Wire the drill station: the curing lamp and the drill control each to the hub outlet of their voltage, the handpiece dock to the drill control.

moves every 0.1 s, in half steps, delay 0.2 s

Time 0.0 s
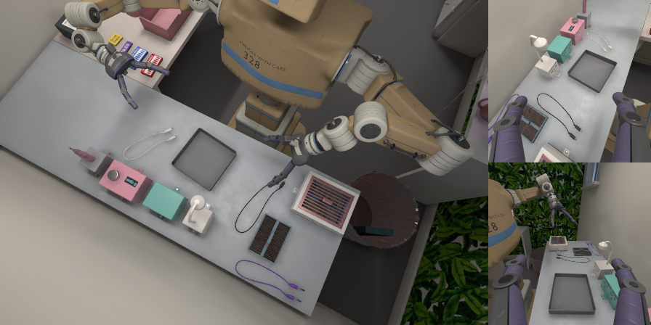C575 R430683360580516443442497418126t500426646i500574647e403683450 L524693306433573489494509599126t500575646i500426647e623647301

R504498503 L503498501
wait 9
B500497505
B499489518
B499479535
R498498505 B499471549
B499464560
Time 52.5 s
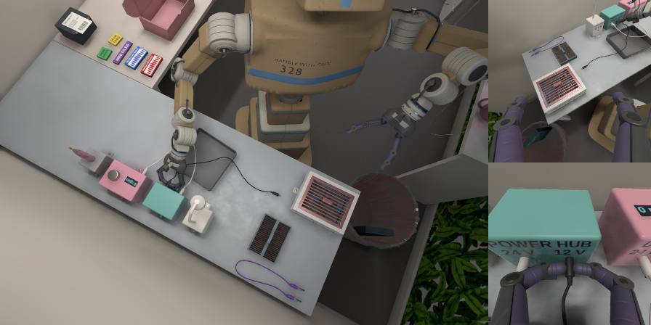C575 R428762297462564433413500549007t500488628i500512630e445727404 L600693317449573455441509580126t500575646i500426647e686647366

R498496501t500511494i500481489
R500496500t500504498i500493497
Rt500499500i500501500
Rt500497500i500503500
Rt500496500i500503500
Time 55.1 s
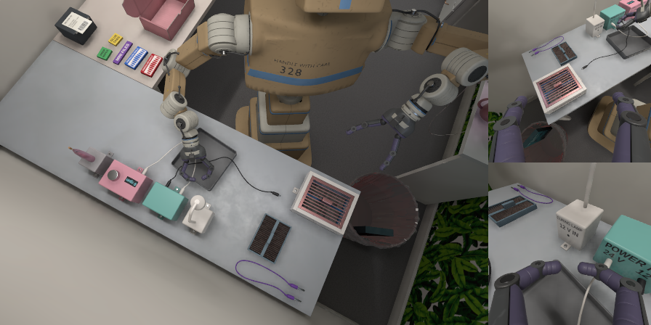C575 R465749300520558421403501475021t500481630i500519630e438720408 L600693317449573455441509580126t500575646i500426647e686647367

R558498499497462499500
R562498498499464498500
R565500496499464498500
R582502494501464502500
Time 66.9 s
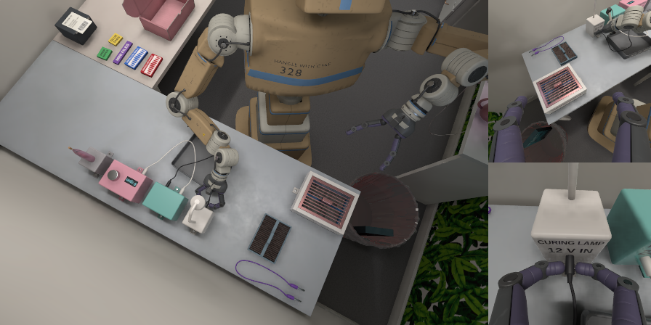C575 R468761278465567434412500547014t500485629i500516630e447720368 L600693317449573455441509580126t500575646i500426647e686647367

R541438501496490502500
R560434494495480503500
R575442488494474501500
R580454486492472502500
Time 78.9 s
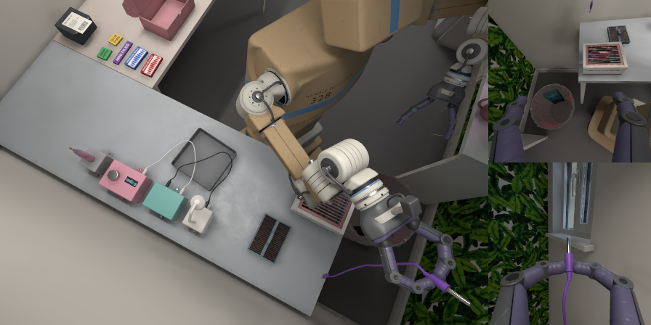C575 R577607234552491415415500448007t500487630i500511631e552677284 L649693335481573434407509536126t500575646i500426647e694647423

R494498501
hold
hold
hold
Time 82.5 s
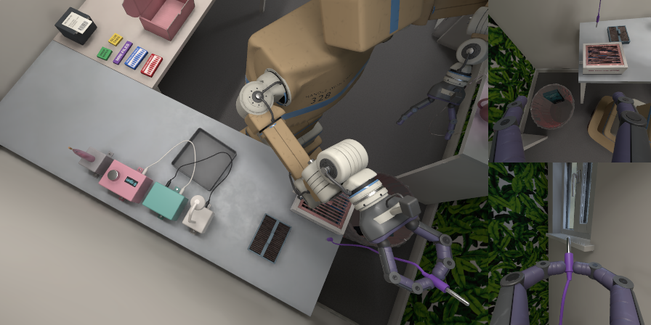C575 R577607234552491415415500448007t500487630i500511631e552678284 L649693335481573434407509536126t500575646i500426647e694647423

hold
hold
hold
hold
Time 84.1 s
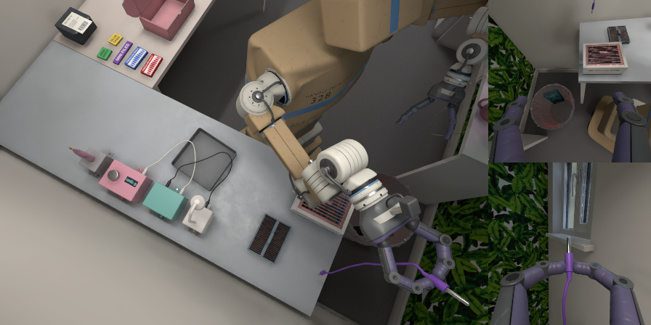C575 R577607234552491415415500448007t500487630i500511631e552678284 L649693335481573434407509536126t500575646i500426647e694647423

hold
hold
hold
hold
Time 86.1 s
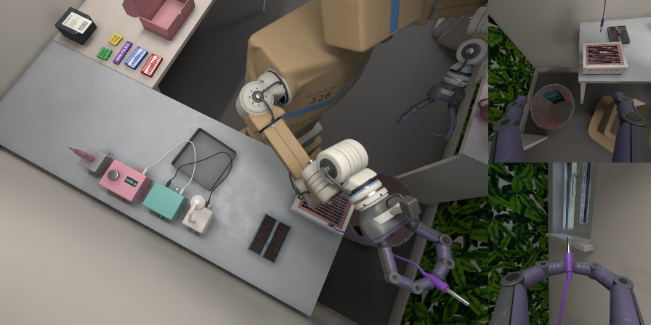C575 R577607234552491415415500448007t500487630i500511631e552678284 L649693335481573434407509536126t500575646i500426647e694647423

hold
hold
hold
hold
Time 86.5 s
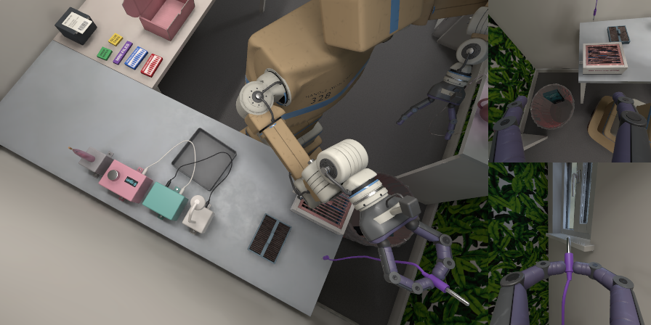C575 R577607234552491415415500448007t500487630i500511631e552678284 L649693335481573434407509536126t500575646i500426647e694647423

hold
hold
hold
hold
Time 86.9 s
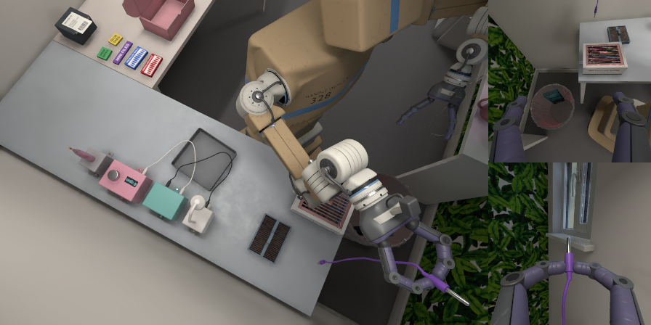C575 R577607234552491415415500448007t500487630i500511631e552678284 L649693335481573434407509536126t500575646i500426647e694647423

hold
hold
hold
hold
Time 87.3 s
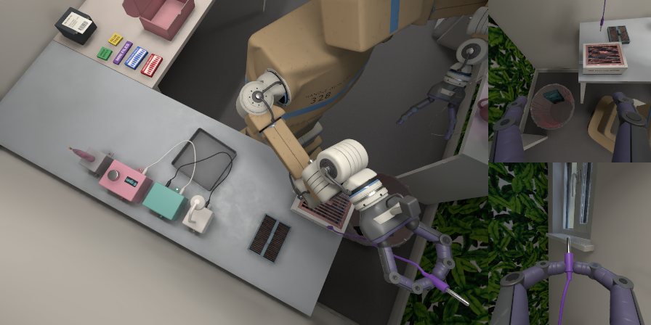C575 R577607234552491415415500448007t500487630i500511631e552678284 L649693335481573434407509536126t500575646i500426647e694647423

hold
hold
hold
hold
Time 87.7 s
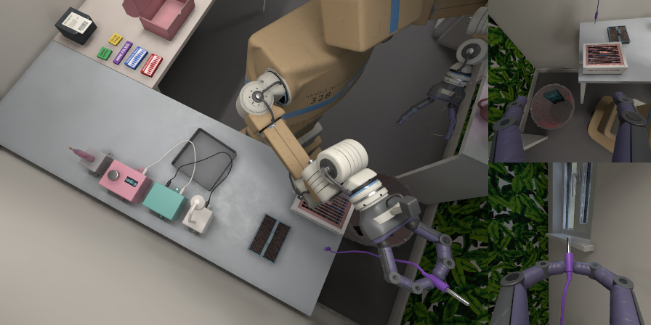C575 R577607234552491415415500448007t500487630i500511631e552678284 L649693335481573434407509536126t500575646i500426647e694647423

hold
hold
hold
hold
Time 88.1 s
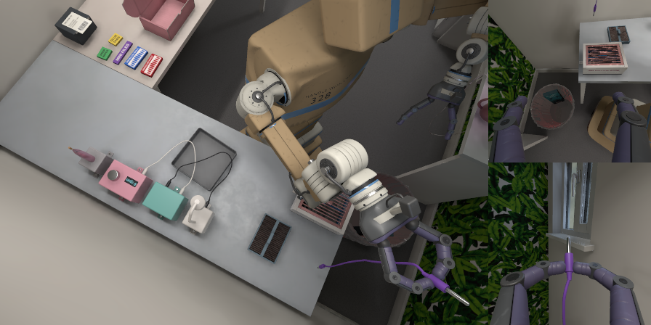C575 R577607234552491415415500448007t500487630i500511631e552678284 L649693335481573434407509536126t500575646i500426647e694647423

hold
hold
hold
hold
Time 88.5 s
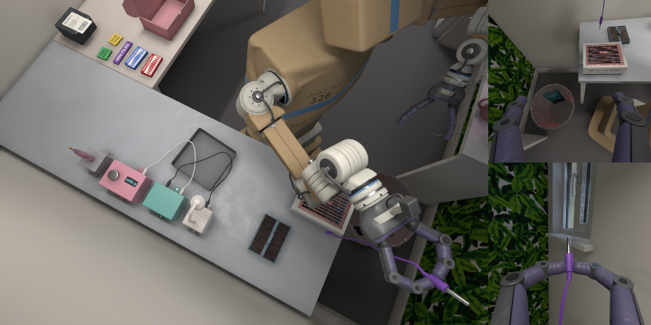C575 R577607234552491415415500448007t500487630i500511631e552678284 L649693335481573434407509536126t500575646i500426647e694647423

hold
hold
hold
hold
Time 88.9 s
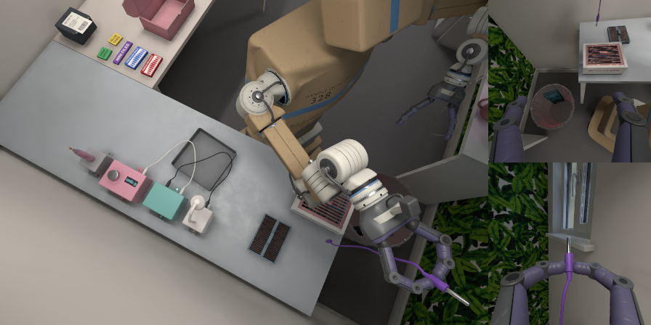C575 R577607234552491415415500448007t500487630i500511631e552678284 L649693335481573434407509536126t500575646i500426647e694647423

hold
hold
hold
B498500498
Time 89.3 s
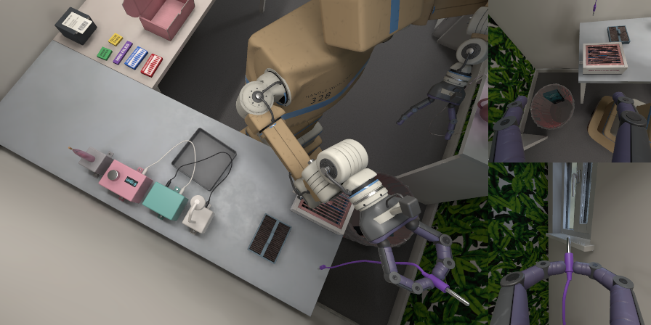C575 R577607234552491415415500448007t500487630i500511631e552678284 L649693335481573434407509536126t500575646i500426647e694647423

B490502490
B478504477
R491494509 B466506463
B456508452
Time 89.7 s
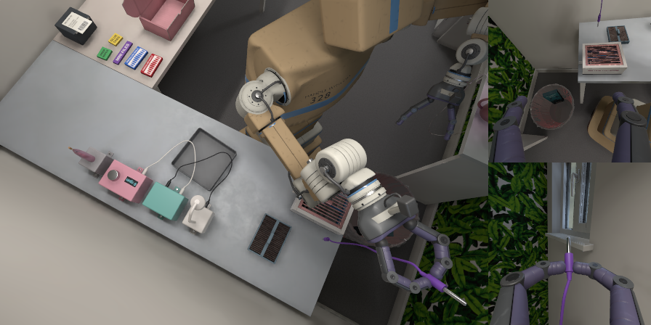C575 R573607235550491414414500450007t500487630i500511631e547677288 L647693335480573435408509538126t500575646i500426647e693647423

B448510444
B441511437
B437512432
B436513430
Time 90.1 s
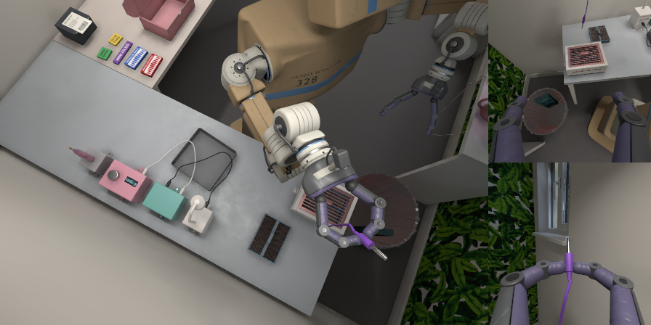C575 R541606255537490407407500463007t500487630i500511631e523677313 L630693342471573438415509551126t500575646i500426647e689647422

B436513431
B441512436
B447510443
B456508452
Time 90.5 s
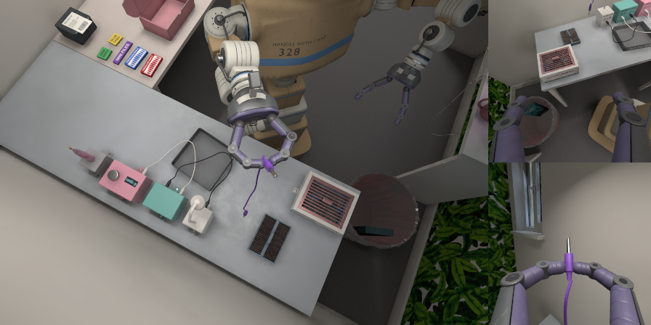C575 R505606288517491402402500483007t500487630i500511631e498678347 L609693356459573446427509568126t500575646i500426647e683647421

B465506463
B477504476
B490502489
hold
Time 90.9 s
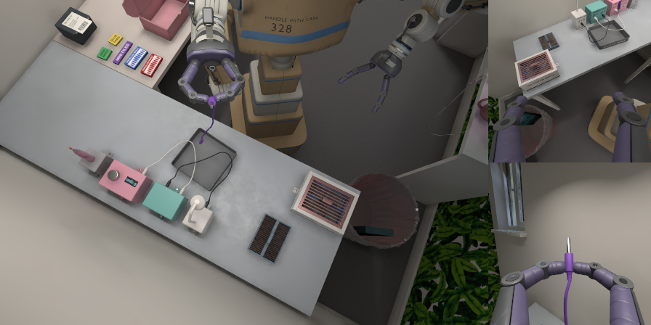C575 R485607313504491401400500496007t500487630i500511631e487678369 L597693366452573452436509577126t500575646i500426647e679647421

hold
hold
hold
hold
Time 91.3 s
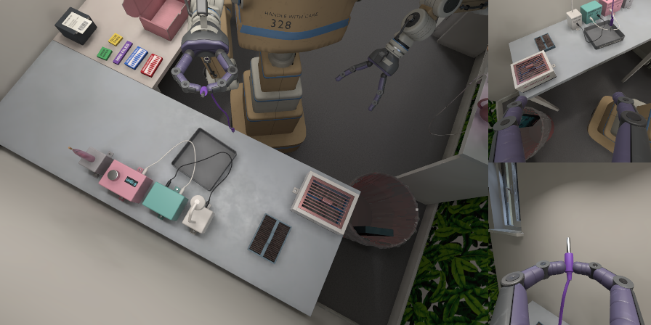C575 R484607313503491400400500497007t500487630i500511631e487678370 L596693366451573452437509577126t500575646i500426647e679647421

hold
hold
hold
hold
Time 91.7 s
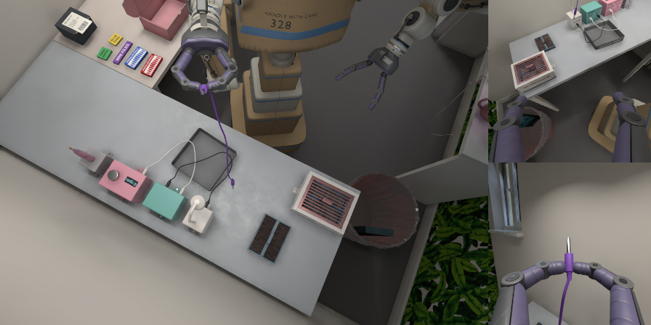C575 R484606315503491400400500497007t500487630i500511631e487678370 L596693367451573452437509577126t500575646i500426647e679647421

hold
hold
hold
hold
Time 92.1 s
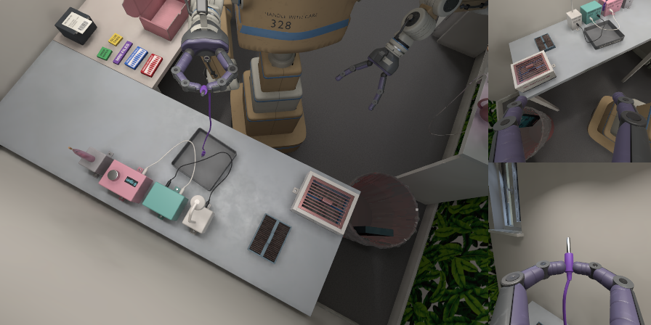C575 R484607314503491400400500497007t500487630i500511631e487678370 L596693367451573452437509577126t500575646i500426647e679647421

hold
hold
hold
hold
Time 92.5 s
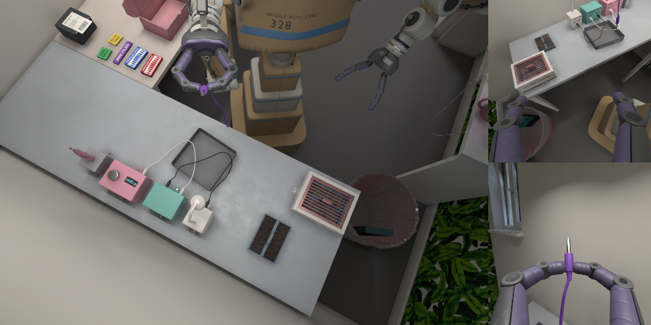C575 R484607314503491400400500497007t500487630i500511631e487678370 L596693367451573452437509577126t500575646i500426647e679647421

hold
hold
hold
R474498511
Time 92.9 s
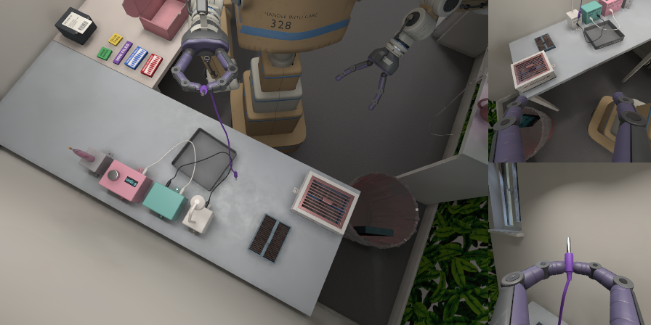C575 R484607314503491400400500497007t500487630i500511631e487678370 L596693367451573452437509577126t500575646i500426647e679647421

R447500518500502500500
R422502527500512500500
R406502532497522499500t500509494i500489494
R394502534497530499500t500508495i500490495
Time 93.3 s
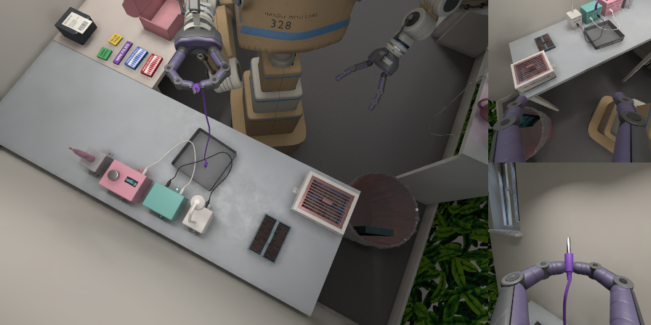C575 R477607316502491400400500498007t500487630i500511631e489676370 L596693367451573452437509577126t500575646i500426647e679647421

R394502534498532501500t500507496i500491496
R397502532498532501500
R397502532497532499500e417514509
R398502534497532499500e418510515
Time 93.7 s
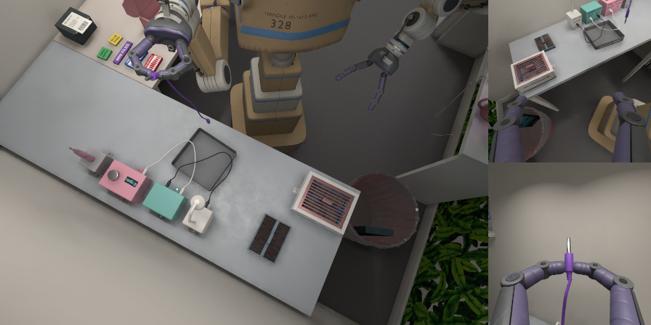C575 R455608323481489402402499519007t500487630i500511631e473679370 L596693367451573452437509577126t500575646i500426647e679647421

R398504534498532501500
R397502535498532501500
R398502534498532501500
R398502534498532501500
